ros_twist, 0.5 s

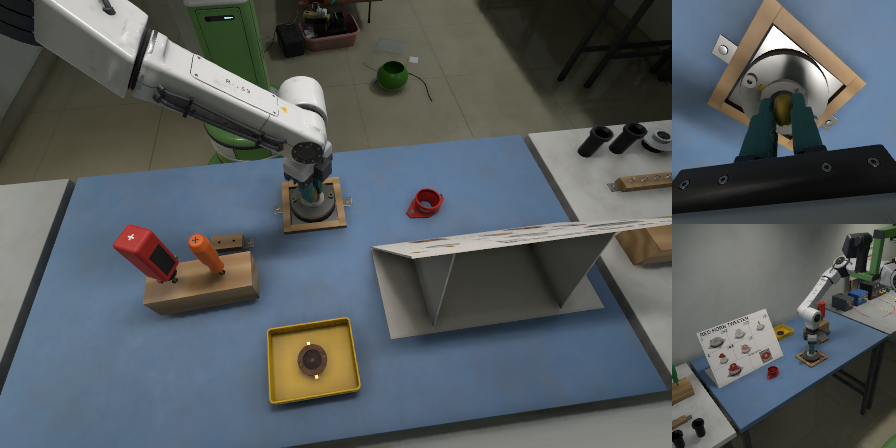R 674 228 55, 0 0 -100, -74 67 0, 20. Base. Camera 1116 232 638, -52 6 -85, 12 99 -1

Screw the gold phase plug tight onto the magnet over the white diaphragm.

twist: {linear: {x: 0.000, y: 0.000, z: 0.000}, angular: {x: 0.00, y: 0.00, z: -1.93}}
gripper: {position: 0.000}
cmd_vel: {linear: {x: 0.000, y: 0.000}, angular: {z: 0.000}}
